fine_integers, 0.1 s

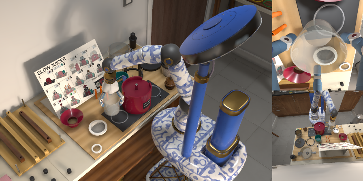R 411 230 147, 1 2 -100, -80 60 0, 88, tips 0 -51 146, 47 27 147, -45 25 147. Base. Camera -516 971 1433, 49 -50 -72, -71 -71 0
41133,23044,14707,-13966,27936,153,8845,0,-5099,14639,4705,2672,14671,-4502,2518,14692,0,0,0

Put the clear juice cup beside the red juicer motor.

38078,22061,13009,-15386,27287,141,7345,0,-4343,14563,3548,2007,14579,-3349,1879,14583,1,5,0
